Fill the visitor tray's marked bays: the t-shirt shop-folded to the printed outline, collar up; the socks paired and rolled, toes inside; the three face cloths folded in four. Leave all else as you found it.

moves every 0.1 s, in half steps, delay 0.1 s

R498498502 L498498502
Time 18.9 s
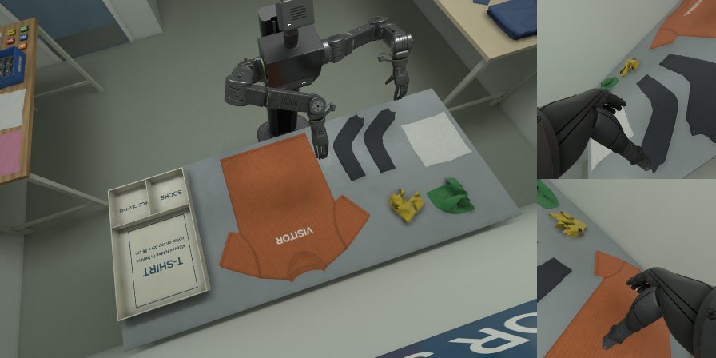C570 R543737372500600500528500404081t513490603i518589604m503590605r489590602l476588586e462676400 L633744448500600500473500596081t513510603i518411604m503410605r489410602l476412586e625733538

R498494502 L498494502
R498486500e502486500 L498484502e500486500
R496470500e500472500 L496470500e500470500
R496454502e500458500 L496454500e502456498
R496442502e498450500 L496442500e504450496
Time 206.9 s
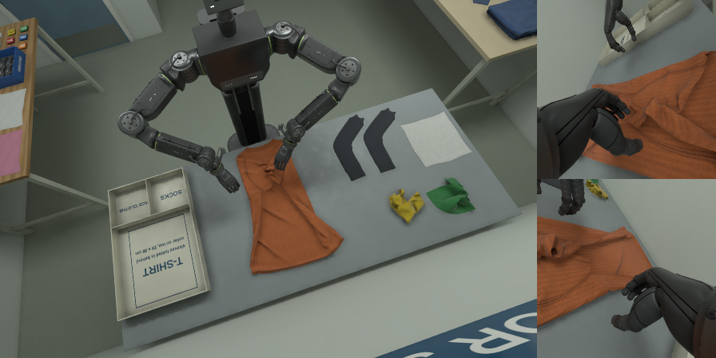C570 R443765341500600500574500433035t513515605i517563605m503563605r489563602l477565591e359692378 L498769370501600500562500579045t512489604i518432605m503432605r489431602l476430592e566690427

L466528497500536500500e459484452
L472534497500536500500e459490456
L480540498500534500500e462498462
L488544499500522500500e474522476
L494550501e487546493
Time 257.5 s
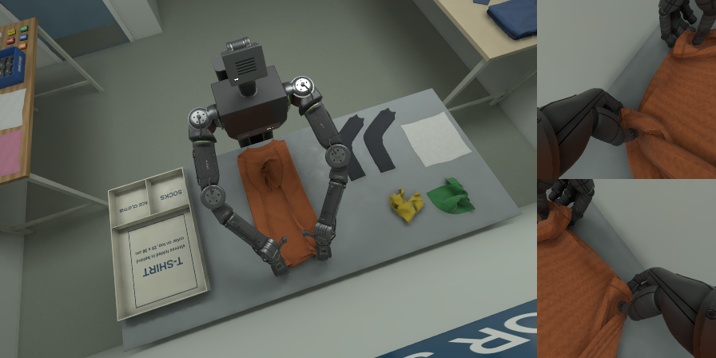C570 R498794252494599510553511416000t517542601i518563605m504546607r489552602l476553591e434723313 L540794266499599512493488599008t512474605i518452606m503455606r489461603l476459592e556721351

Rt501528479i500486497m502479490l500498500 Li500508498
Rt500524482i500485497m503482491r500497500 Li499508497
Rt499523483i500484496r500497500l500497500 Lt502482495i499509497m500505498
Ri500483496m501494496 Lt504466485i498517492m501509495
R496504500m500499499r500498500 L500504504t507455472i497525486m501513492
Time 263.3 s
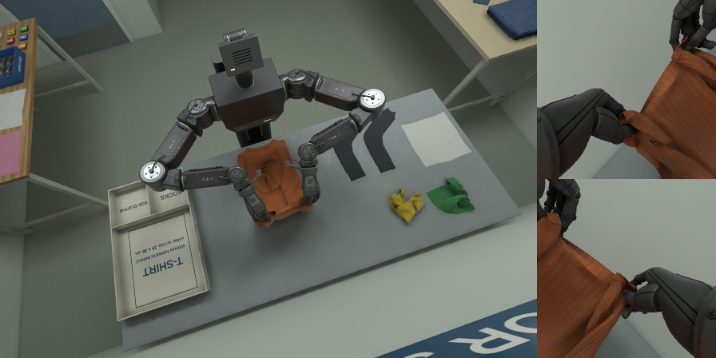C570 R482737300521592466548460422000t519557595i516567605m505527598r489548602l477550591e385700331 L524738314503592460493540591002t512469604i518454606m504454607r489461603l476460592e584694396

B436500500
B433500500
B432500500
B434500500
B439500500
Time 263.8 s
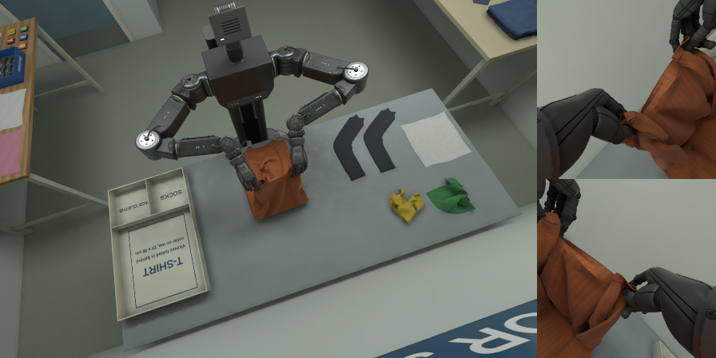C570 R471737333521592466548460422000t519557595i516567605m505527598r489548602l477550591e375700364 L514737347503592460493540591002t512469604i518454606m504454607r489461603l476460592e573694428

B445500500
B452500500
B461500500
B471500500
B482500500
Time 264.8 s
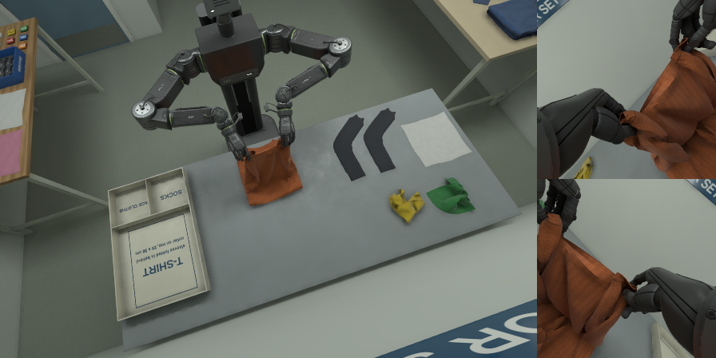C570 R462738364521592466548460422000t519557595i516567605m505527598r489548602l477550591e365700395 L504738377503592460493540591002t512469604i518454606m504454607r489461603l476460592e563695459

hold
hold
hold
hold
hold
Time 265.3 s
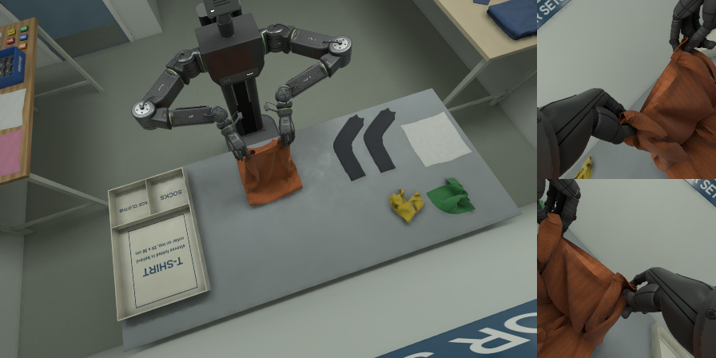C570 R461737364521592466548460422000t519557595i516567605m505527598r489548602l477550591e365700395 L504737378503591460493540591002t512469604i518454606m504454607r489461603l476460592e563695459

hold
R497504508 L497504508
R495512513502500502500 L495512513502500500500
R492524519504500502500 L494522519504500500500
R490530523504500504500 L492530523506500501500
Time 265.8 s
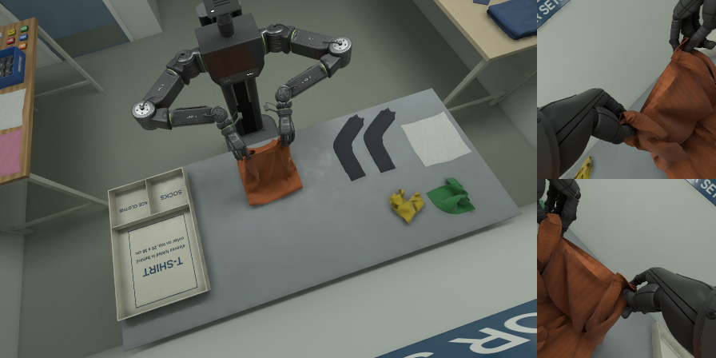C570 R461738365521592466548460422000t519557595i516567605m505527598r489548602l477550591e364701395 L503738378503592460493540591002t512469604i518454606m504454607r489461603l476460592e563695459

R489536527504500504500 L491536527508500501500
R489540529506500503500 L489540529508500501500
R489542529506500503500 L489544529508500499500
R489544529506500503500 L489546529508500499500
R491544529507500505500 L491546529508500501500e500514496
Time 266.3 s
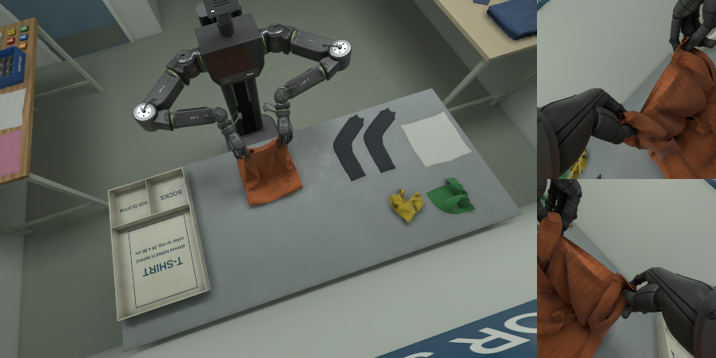C570 R459746370519594470549465420000t519557595i516567605m505527598r489548602l477550591e363704395 L501746384503594465493535593002t512469604i518454606m504454607r489461603l476460592e563699459

R491546527506500503500 L491544529506500501500
R491546527 L491544527
R491548527e502524502 L491546527502500500500
R491548527e504524502 L491548527
R493548527 L491550527
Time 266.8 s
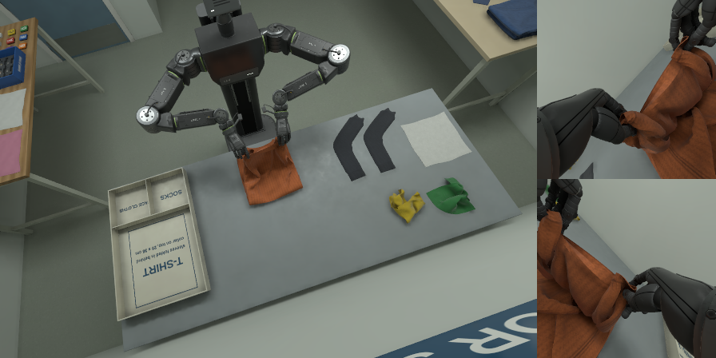C570 R457757376517595473550469419000t519557595i516567605m505527598r489548602l477550591e363710396 L499757390502595469493532595002t512469604i518454606m504454607r489461603l476460592e563703458

R492548525 L492550525
R492548525 L492548523
R494550523 L494550523
R494550519 L494550521e496528496
R494550517 L496552518498500500500
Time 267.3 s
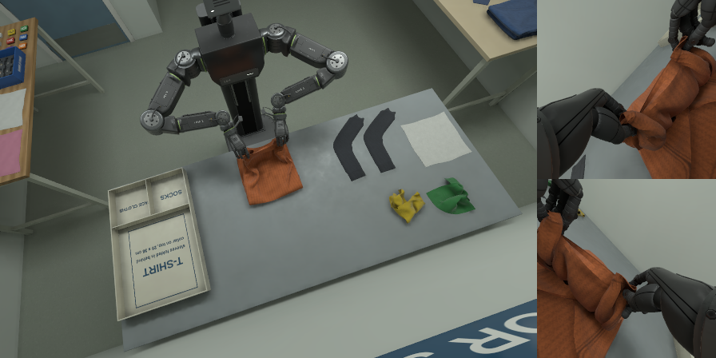C570 R455768381517595474550469419000t519557595i516567605m505527598r489548602l477550591e363716396 L498768395502595469493531595002t512469604i518454606m504454607r489461603l476460592e563711458

R494552517498500500500e504528504 L496552517
R495552515498500498500e502528504 L495552515
R495552515496500498500e505532506 L495552515498502500500
R497548512e505530506 L497548512496500500500
R497546510498500498500e505528506 L497544510
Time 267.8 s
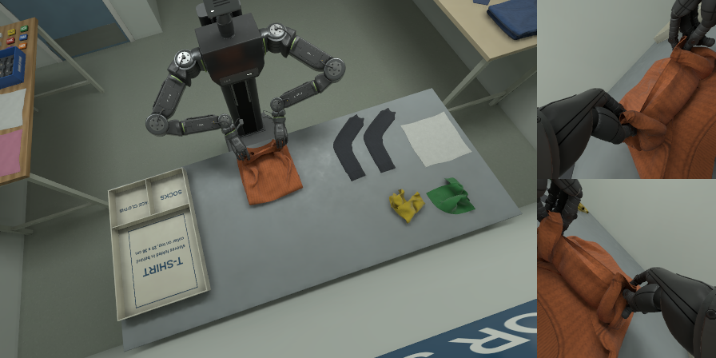C570 R454779384517595472550467420000t519557595i516567605m505527598r489548602l477550591e364723398 L497780398502595468493532594002t512469604i518454606m504454607r489461603l476460592e561718457

R497538508 L497538508
R497530506498500498500 L499530506498500498500
L498518504
R500506502
hold
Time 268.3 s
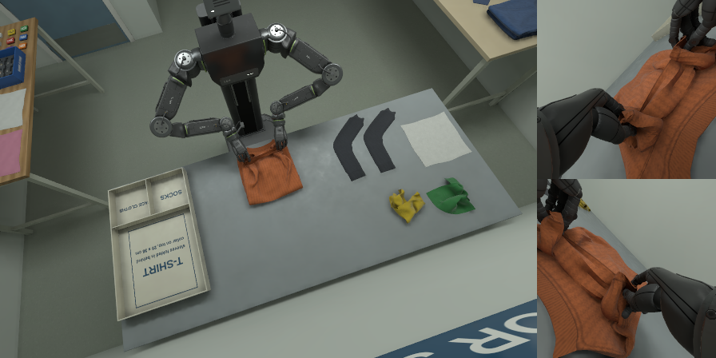C570 R454787385518594471549466420000t519557595i516567605m505527598r489548602l477550591e365728399 L496787399503594466494534594002t512469604i518454607m504454607r489461603l476460592e560724458

hold
hold
R498500502
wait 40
R499500506 L499500508
R495500513 L495500515
R494500519 L494500519
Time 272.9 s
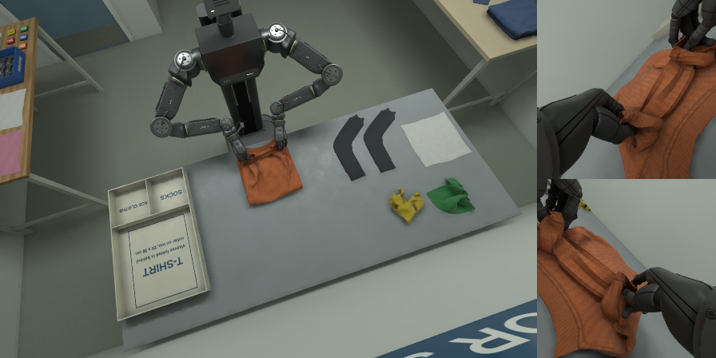C570 R454788386518594471549465420000t519557595i516567605m505527598r489548602l477550591e365729399 L496788399503594466494534594002t512469604i518454607m504454607r489461603l476460592e560724458

R494500521 L494502519
R494500521 L494502519
R494500519 L496502518
R495500513 L497500514
hold
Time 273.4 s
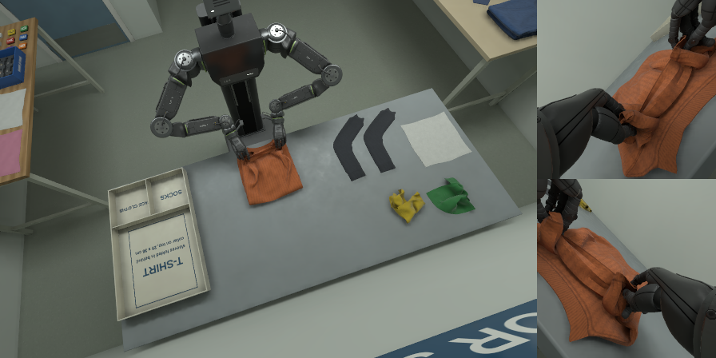C570 R453788389518594471549465420000t519557595i516567605m505527598r489548602l477550591e364730400 L495788403503594466494534594002t512469604i518454606m504454607r489461603l476460592e560726459

hold
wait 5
Rt499515488m500501501 Lt507460474i497527485m501515491r500500499
Rt497498500i501486498m498514506r500507501l499507501 Lt503475488i499513494m500504496r500492501l497491502
Rt494469509i501497500m498529508r500515501l499513502 Lt501505500i500489500m500486499r499477501l499480502
Rt494454509i501503500m498536506r501519500l500517501 Lt500523500i499478499m501481499r500470501l500472500
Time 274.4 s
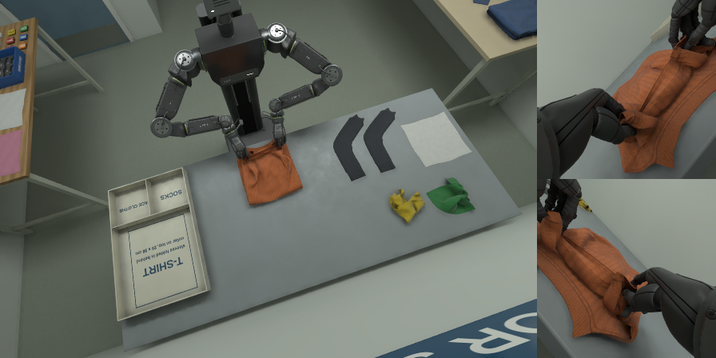C570 R452788390518594471549466420000t519556596i516567605m505530600r489549602l476551592e364730400 L495788404503594466494534594003t512469604i519454607m503453607r489459603l476458593e560726459

Rt495454507i501506500m500532502l501515500 Lt500527500i498478498m501478498r501480499
Rt498469501i500505500m501525499r500510499l501511499 Lt500523500i498481498l501489498
Rt499488499i500501500m502519498l501506499 Lt500509499i499492499m500493499r501495498l502493498
Rt500498500m502513498 Lt500501500
Ri499497500m502509499
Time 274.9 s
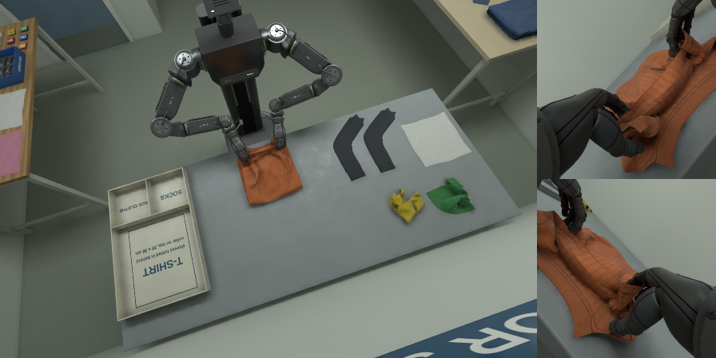C570 R452788390518594471549466420051t512508605i519574605m503569605r490569602l476571593e364730400 L495788404503594466494534594051t513493604i518430605m504429605r489433603l476431593e560726459

Li500501500
Ri498496500m502502500
Ri498496501m501499501
Ri498496500m501498501
Ri498496500m501497501
Rm501497501
Ri498498500m501497501
Rm501497501
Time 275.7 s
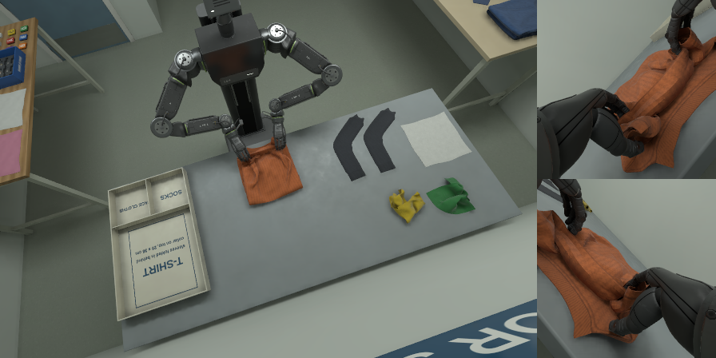C570 R452788390518594471549466420051t512508605i518569605m504574605r489571602l477572592e364730400 L495788404503594466494534594051t513492604i517429605m503429605r489429602l477427592e560726459

R500498502502500502500m501497501 L500498500
R502498498506500503500i498501500 L500496498506500501500e499486492
R502494496511500507500m501497501 L501494494514500501500e499478488
R503492492517500512500i498502500 L501492492522500502500
R503490492524500516500i498503500m501497500 L501490490528500501500
R503492492528500517500e518456478 L501490490532500503500
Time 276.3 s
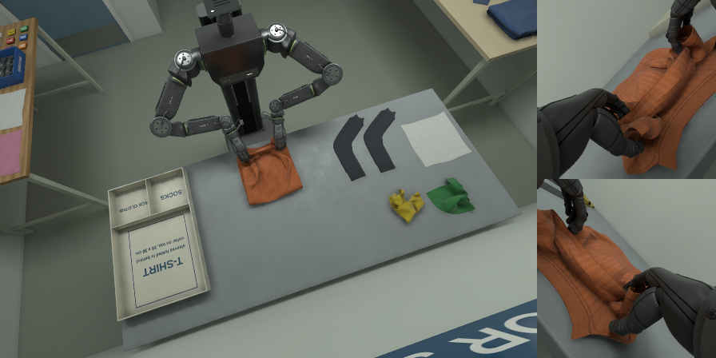C570 R453788390516595475550470419049t512508605i517568606m503572606r489571602l477572592e365728399 L495788403502596471493529595051t513492604i517429605m503429605r489429602l477427592e560723457

R503492492532500519500i498504499e520454478 L501492492536500502500
R503494494532500521500i499504499m501497499 L501494494538500502500
R504496498534500521500i499505499 L500496498538500502500e487460473
R500500504534500521500 L498500502538500502500
R499504508532500519500i499505500m502496500 L495504507538500502500
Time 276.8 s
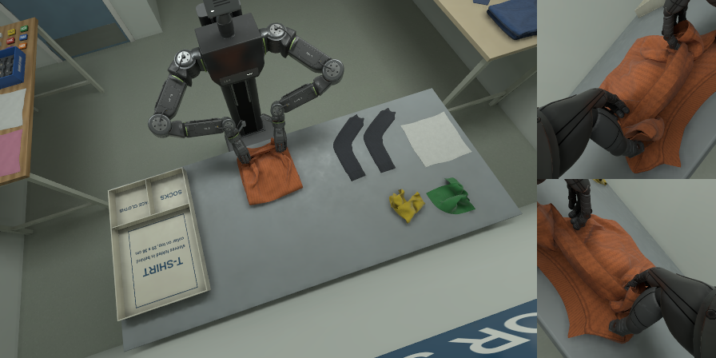C570 R453787388502600497553496415050t512508605i517568605m503572605r489571602l477572592e369720395 L495787402501600496493504600050t513492604i517429605m503429605r489429602l477427592e559715453

R497506514530500517500i499505500 L493506513534500503500
R496506520523500514500i499505500m502495500 L492506519528500503500
R491506531515500509500i499505500 L491506531518500502500e495490492
R486504544m502494499 L488504541
R483504554502500502500 L483502554
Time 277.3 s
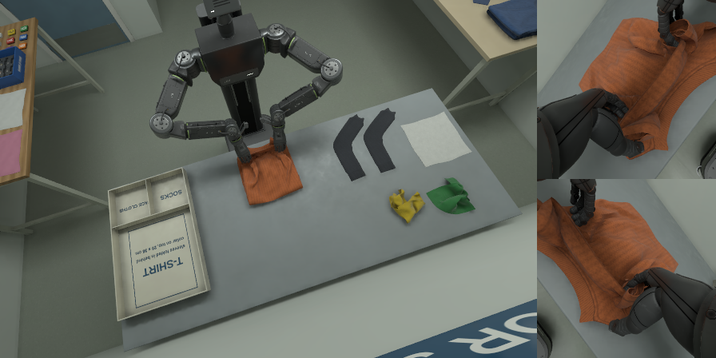C570 R452788392488597519551523417051t512508605i518570605m503573605r489571602l477572592e373717393 L494788405498597523493477597051t513492604i517429605m503429605r489429602l477427592e557711449

R482504560m502493499e494506503 L480502558
R482502560e500504502 L480502560
R483502554e500494498 L483502556
R486500542e502488496 L488502543
R487496529500500500500m502493499e502488498 L493496531498500500500
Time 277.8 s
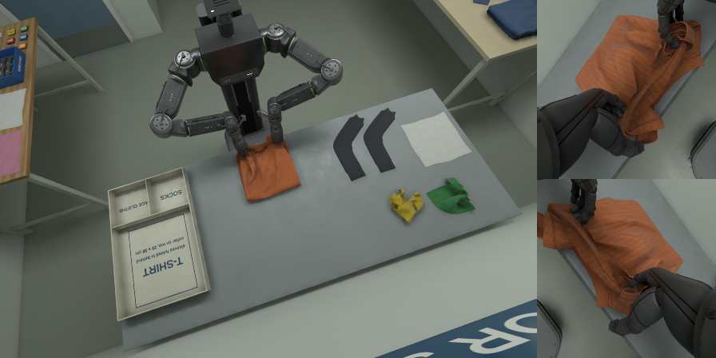C570 R448789404488597520551523417051t512508605i518571605m503572605r489571602l477572592e372718393 L490789417498597524493476597051t513492604i517429605m503429605r489429602l477427592e557713450

R488484519496500498500e494484499 L498484522494500499500
R487472511494500497500m502492499e488480501 L502470518492500499500
R487458507493500495500e488464501 L505460514492500499500
R486454503494500497500i498505500e488454499 L509454509494500501500
R488458501m501493499 L509458507494500501500e511468513
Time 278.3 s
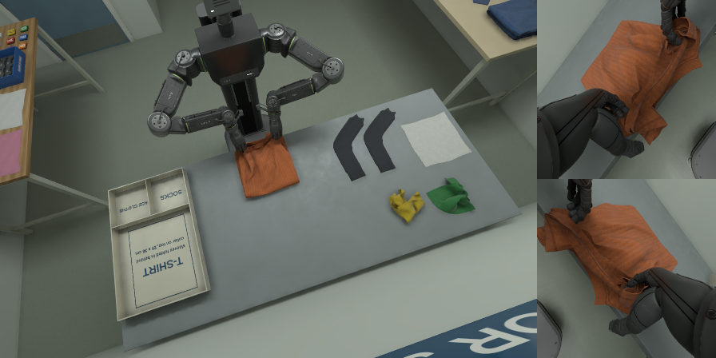C570 R446786408489598517552520417050t512508605i518570605m503571605r489571602l477572592e370714393 L490786422499598520493480598051t513492604i517429605m503429605r489429602l477427592e559712452

R492466501496500498500 L507466505e505470508
Le502478502
hold
Ri498505499 L500498502
hold
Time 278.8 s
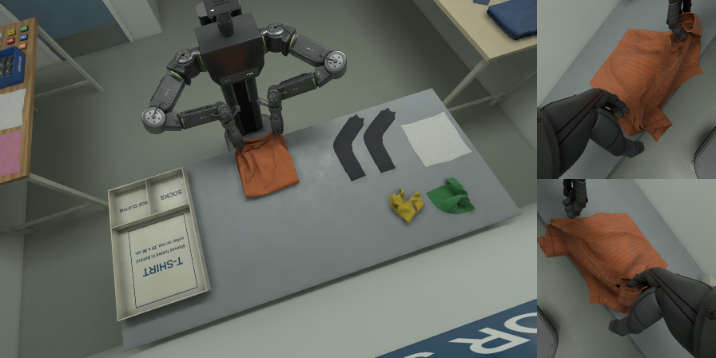C570 R444779408491599514552517416050t512508605i518571606m503570605r489571602l477572592e369708393 L491779423498598517493483598051t513492604i517429605m503429605r489429602l477427592e561707454

Rm502494499
hold
R498498502
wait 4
Rm502495500
hold
Rm503495500
hold
Rt500499500i498506500m503497500r500502500l500502500 Lt500501500i500499500m500499500r500499500l500499500
R498490500t500495500i497510500m503501500r500505500l500504499 L500490502t500505500i500495500m500495500r500495500l500495499
R494476499i497511499m503502500r500505500l500504499e492478501 L500476502498500498500e500480496
R491460495498500498500i497510498e488456505 L500460498e498456496
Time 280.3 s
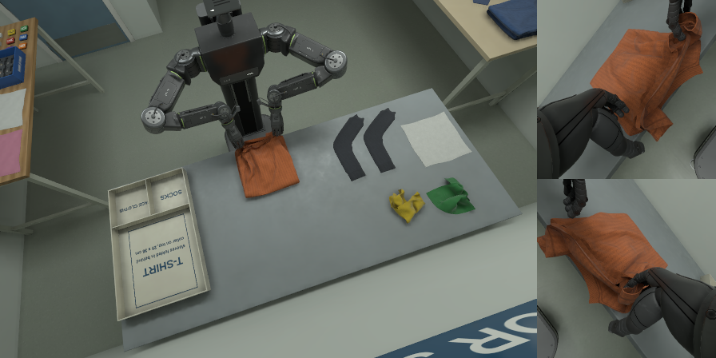C570 R444778407491599514552517416056t512505605i518574606m504574606r489574602l477575592e368708393 L491778423498598517493483598055t513495604i517427605m503427605r489426602l477424591e561706454

R491450489m502498499e485446508 L499450494496500498500e496444496
R492450483498500498500e479452510 L501450488496500498500
R496456478496500498500i496505499 L502456484494500499500
R501468472494502497500 L507468473494498499500
R506480463492506497500i496503500m502495500 L512480463492496499500
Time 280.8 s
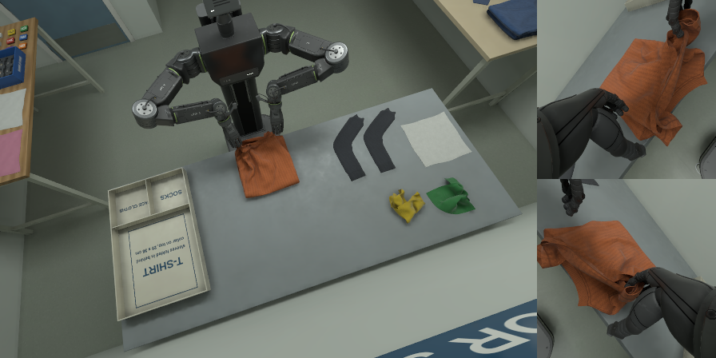C570 R442768404492599512552514416063t512503605i518578605m503578605r489576602l477577591e365698395 L492768420500599514493486599060t513497604i517424605m503424605r489424602l477423591e560697454

R513488450491508495500m503494500 L517490448490494499500
R518492438491508495500i497502500 L520494440490492499500
R522496434491506495500i497502499m503494500e508494495 L522496434490492499500
R522498434491506495500i497502499 L522496436490492499500
R520502438492506497500i497502499m503494500 L520502438490494499500
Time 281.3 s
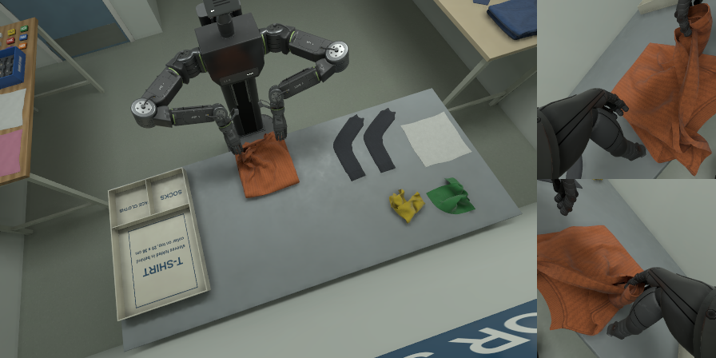C570 R446766391496600507548508413061t512503605i518577605m503576605r489576602l477577591e364697395 L496766408500600508488493599060t513497604i517424605m503424605r489424602l477423591e560696455

R519508444494506497500 L519508444e491506489
R517518446494504497500 L519516446494496499500e488508485
R515526448494504497500 L517524446494496499500e493522487
R513532450 L515530450
R514534456496502498500 L514534456494498501500
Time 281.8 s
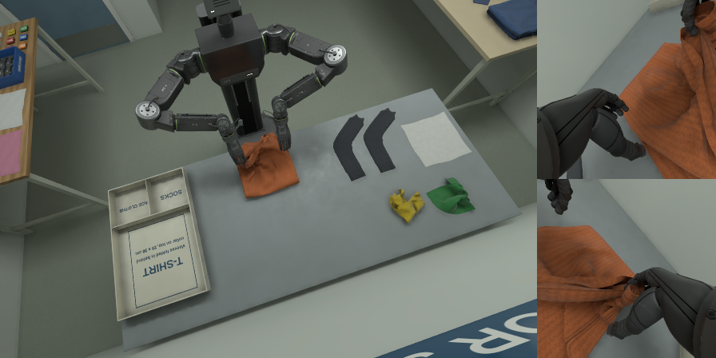C570 R450770378499600503545503411060t512503605i518575605m503575605r489576602l477577591e368699394 L500769394500600503484497599060t513497604i517424605m503424605r489424602l477423591e559698452

R512532463496502498500 L513532465494498501500
R509528473496502498500m503496499 L509528473
R504518483 L506518483
R501508494498502498500 L503510492
R500502498
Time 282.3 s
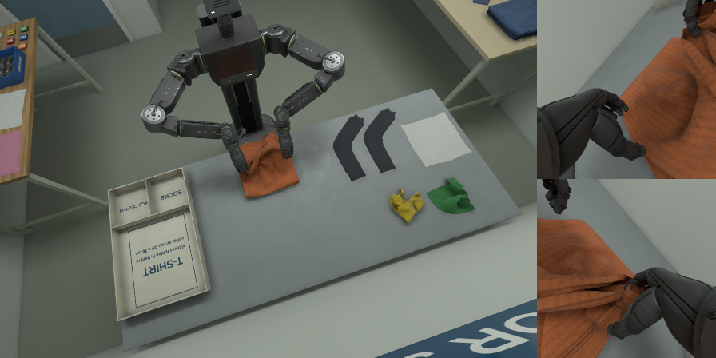C570 R452776371499600501544501410060t512503605i518575605m503575605r489576602l477577591e371704392 L502775388500600500483500599060t513497604i517424605m503424605r489424602l477423591e558703450

hold
Rm503497500
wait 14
Rm504497501
hold
hold
Ri497503500m503497500
hold
hold
hold
hold
R499496508m503497499 L495494511
R497494514 L490488521
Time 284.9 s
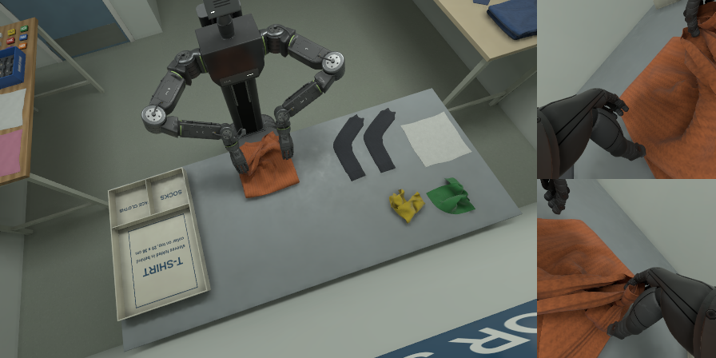C570 R452776371500600500544500410061t512503605i518576606m504576606r489576602l477577591e371704392 L503776387500600500483500599060t513497604i517424605m503424605r489424602l477423591e558703450

R494492521i496502499 L485482534
R493492527 L482480544500502500500
R491490531 L479480552500504498500e503488506
R491490535 L475482557500504500500
R492490537m502497500 L474486559500504500500
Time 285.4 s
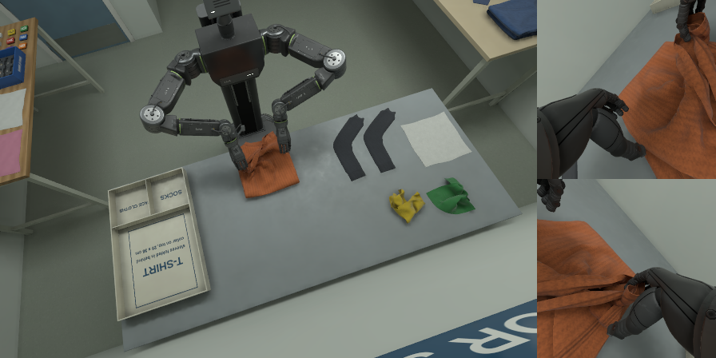C570 R451775375500600500544500410060t512503605i518576605m504576605r489576602l477577591e370704393 L500773394500600500484500599060t513497604i517424605m503424605r489424602l477423591e559702451

R492492537 L474492561502504500500
R494492537 L474498561504502500500
R494492537 L474504561508502501500e493500493
R495494535 L475508557510500501500e491492487
R495494533i497502499 L479510552508500501500e486482483
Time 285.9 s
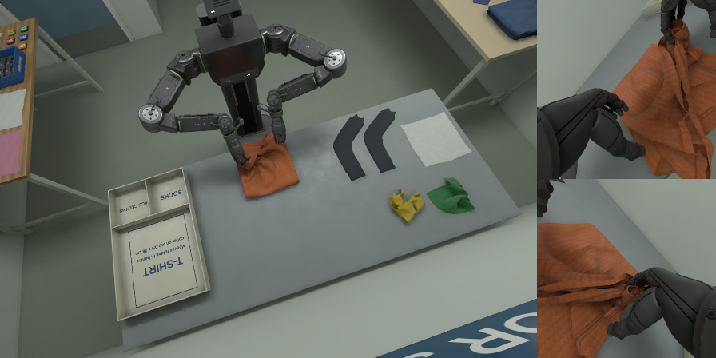C570 R450773383500600500544500410060t512503605i517576605m503576605r489576602l477577591e368704393 L494771407500600501486499599060t513497604i517424605m503424605r489424602l477423591e559702452

R497496526 L482510544508500501500e491488487
R498496522 L485508534e491496489
R499498514m503497500 L492504521
L497502510
L498500504
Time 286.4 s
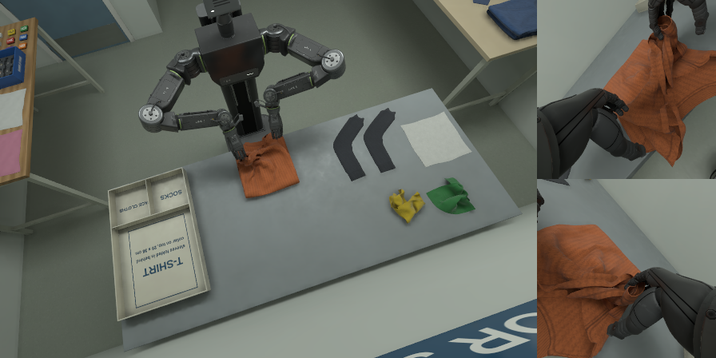C570 R449772388500600500544500410060t512503605i518576605m503576605r489576602l477577591e368704393 L490773416500600506486494599060t513497604i517424605m503424605r489424602l477423591e557701449

hold
Ri497502500
L498500502t500496500i500505500m500503500r500503500l500505501
L492504503500502500500t500495500i500504500m500501500r500505500e493494491
L486508503500504500500t501480499i500511500m500505500e482492482
L478514502498506500500t500498500i500502500e475488472
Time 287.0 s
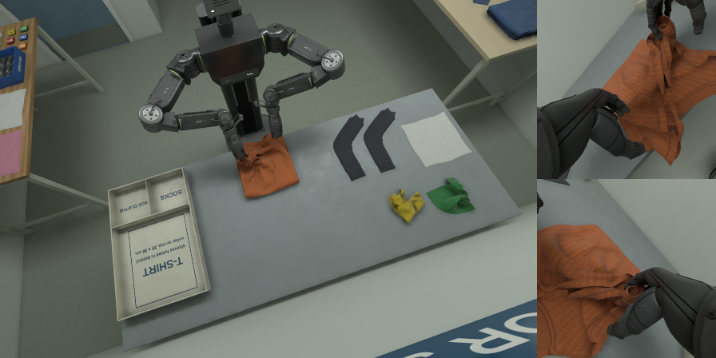C570 R449772388500600500544500410060t512503605i518576605m503576605r489576602l477577591e368704393 L489774416500600507487494599054t513493604i517428605m503426605r489427602l477427591e557701449

L472520503498508500500t501487499i500507500m500506500
L470526503496510500500t499507500i500497500m500501500
L470530503496510500500
L476532504496510498500
L482536506496508498500t500504500
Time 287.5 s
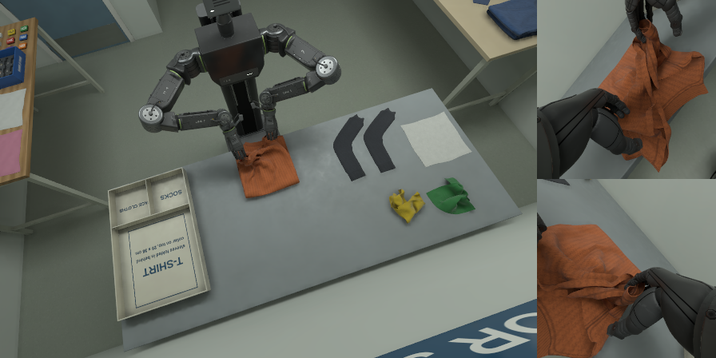C570 R449772388500600500544500410060t512503605i517576605m503576605r489576602l477577591e368704393 L484779416500600505494496600047t512489604i517431605m503430605r489429602l477427592e551702443

L488538505496506500500
L492540505494502501500e491530491
Rm504497500 L496538502
L498536502496500500500
L498530502496500500500
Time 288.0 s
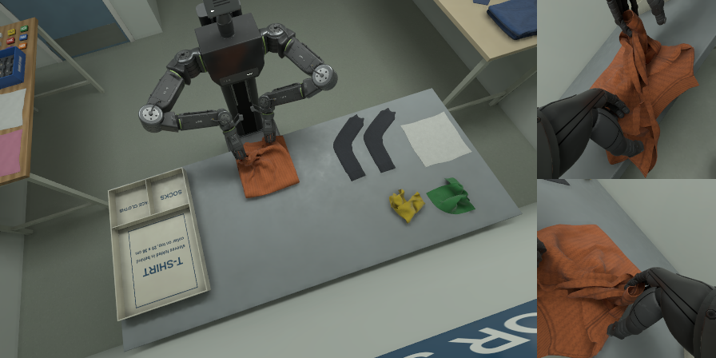C570 R449772388500600500544500410060t512503605i518576605m503576605r489576602l477577591e368704393 L482788416501600501497499600049t512492604i517430605m503429605r489429602l477427592e548709440

L498524504e503532506
L500514504e505524508
L500506502
hold
Lm500500501
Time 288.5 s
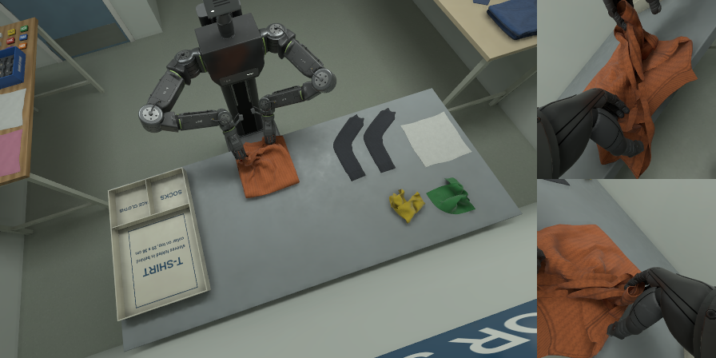C570 R449772388500600500544500410060t512503605i518576605m504576605r489576602l477577591e368704393 L481792417501600500497500600049t512492604i517430605m503429605r489429602l477427592e548714441

hold
Rm503497500
hold
hold
hold
Rm503498500
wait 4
Lm500499500
Lt500498500i500502500m500502499r500502500l500502500
Lt500495500i500506500m500505500r500505500l500506500
Lt500495500r500505500
Lt500495500i500505500m500505500r500505500l500505500
Lt500496500i500505500m500505500r500505500l500505500
Lt500496500m500505500r500505500l500505500
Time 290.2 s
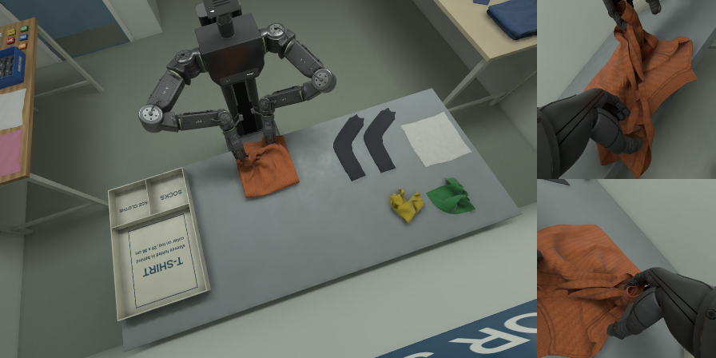C570 R449772388500600500544500410060t512503605i518576605m504576605r489576602l477577591e368704393 L481792416500600500497500600039t513487604i517436605m503435605r490435602l477434592e548714441

Rm502497500 Lt500496500i500504500m500505500r500505500l500505500
Lt500496500i500504500m500505500r500505500l500505500
Lt500496500i500504500m500505500r500505500l500505500
Lt500496500i501504500m500505500r500505500l500505500
Rm503498499 Lt500496500i501504500m500505500r500505500l500505500
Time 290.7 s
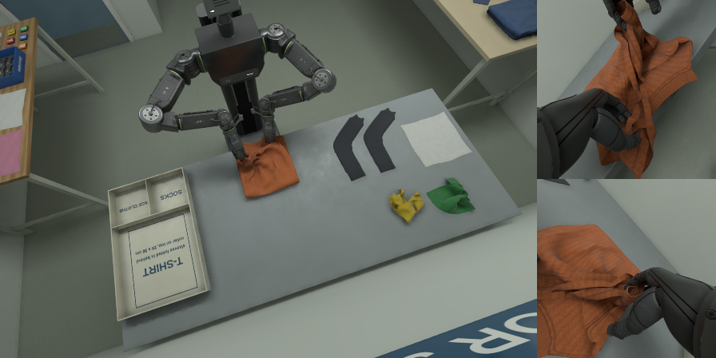C570 R449772388500600500544500410060t512503605i518576605m503576605r489576602l477577591e368704393 L481792416500600500497500600028t513482604i517441605m503442605r490441602l477441592e548714441

Lt500496500i500504500m500505500r500505500l500505500
Lt500495500i500504500m500505500r500505500l500505500
Lt500495500i500504500m500505500r500505500l500505500
Lt500495500i500504500m500505500r500505500l500505500
Lt500495500i500504500m500505500r500505500l500505500
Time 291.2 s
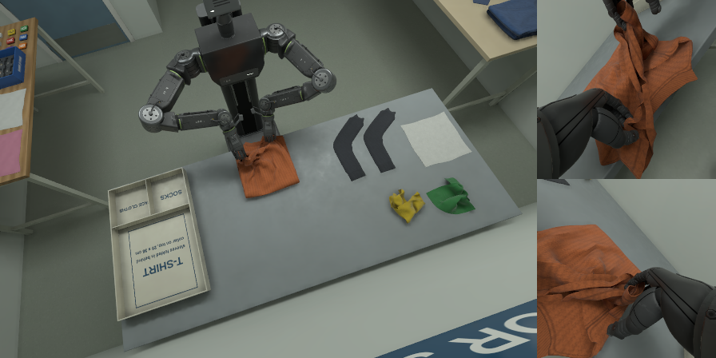C570 R449772388500600500544500410061t512503605i518576605m503576605r489576602l477577591e368704393 L481792416500600500497500600015t513475605i518447605m503449605r490449602l477449592e548714441

Ri496501499m503497500 Lt500495500i500504500m500506500r500505500l500505500
Lt500495500i500504500m500506500r500505500l500505500
Lt500495499i500504500m500506499r500505500l500505500
Ri497501500 Lt500494499i500505500m500506499r500505500l500505500
Lt500494499i500505500m500506499r500505500
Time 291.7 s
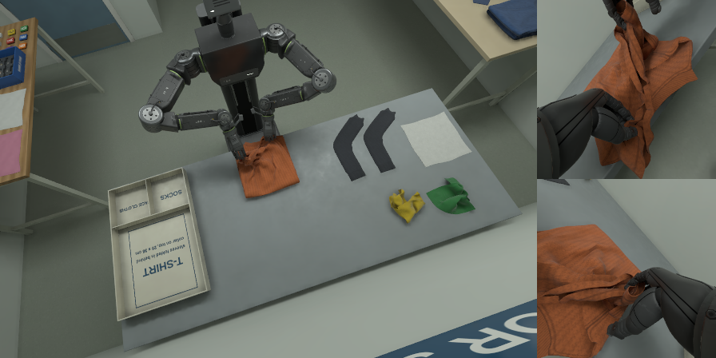C570 R449772388500600500544500410060t512503605i517575605m503575605r489576602l477577591e368704393 L481792416500600500497500600003t513470605i518453605m503456606r489456602l476456592e548714441

Li500506500r500504500
Lt500498499i500506498l501501500
Lt500496499m500502499
Rm503498501 Lt501480494i499509497m501507497
Lt504464483i498515493m501511494
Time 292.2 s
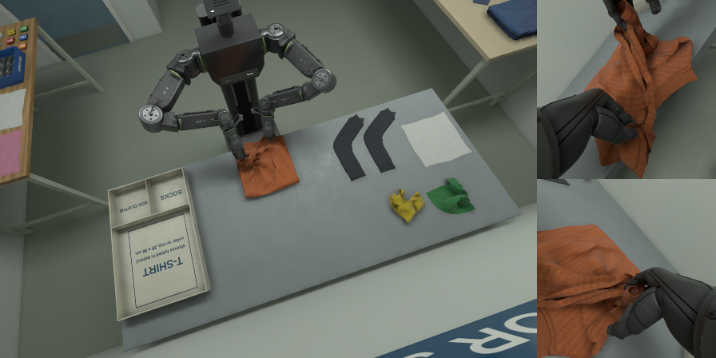C570 R449772388500600500544500410060t512503605i518575605m503575605r489576602l477577591e368704393 L481792416500600500497500600001t513473606i518460605m503459606r489461603l477460592e548714441

Lt507453469i497522487m502515491
Rm503498500 Lt507454469i497524486m501516490
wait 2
Ri497502500
L500496502
R498498502m503499500 L502490498
L505478493
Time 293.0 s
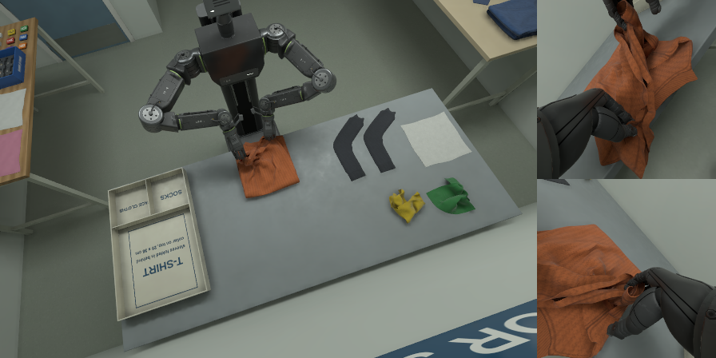C570 R449772388500600500544500410060t512503605i518575606m503575606r489576602l477577591e368704393 L481792417500600500497500600000t513469605i518457606m503458607r489461603l477460592e548714441

R498496502 L509468489500498500500
R498496502 L511458487500496500500
R498494500i497501499m503498499 L515452485
R498492500 L514450483500496500500e511458509
R498488500498500500500 L518448478498496500500e513452513
